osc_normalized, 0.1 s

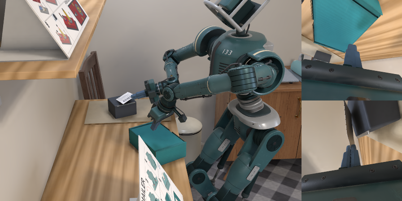R 451 -253 908, 93 -25 -28, -27 7 -96, 0. L 465 109 927, 24 -41 -88, 87 48 1, 0. Base. Camera 882 1389 1670, -27 -87 -42, -95 31 -2

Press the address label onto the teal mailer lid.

[0.038, 0.118, 0.032, -0.011, 0.031, 0.155, 1.00, 0.000, 0.000, 0.000, 0.000, 0.000, 0.000, 1.00, 0.000, 0.000, 0.000]
